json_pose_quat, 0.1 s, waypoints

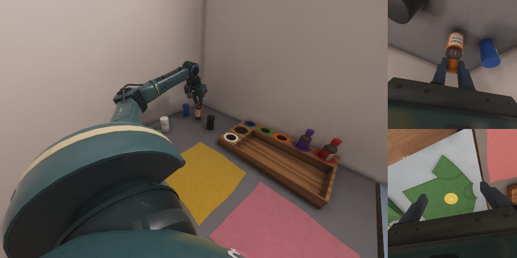R 320 -267 261, 0 0 -100, 0 100 0, 110. L 490 637 113, 36 17 -92, -46 89 -2, 22. Base. Camera 78 73 423, 45 68 -58, 83 -56 0
{"right": {"position": [0.320, -0.267, 0.261], "rotation": [0.000, -0.001, -1.000, 0.000], "gripper": 0.110}, "left": {"position": [0.490, 0.637, 0.113], "rotation": [0.200, -0.236, 0.950, 0.041], "gripper": 0.022}, "base": [0.000, 0.000, 0.000]}

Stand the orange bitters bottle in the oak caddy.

{"left": {"position": [0.492, 0.634, 0.127], "rotation": [0.203, -0.232, 0.950, 0.040], "gripper": 0.016}}
